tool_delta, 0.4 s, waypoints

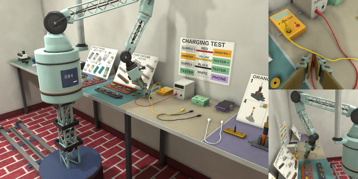R 98 642 1654, 49 87 -3, -7 0 -100, 10. Base. Camera 670, 0 34 94, 100 1 0

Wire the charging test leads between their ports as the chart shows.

R485500455500501500490 B500500500
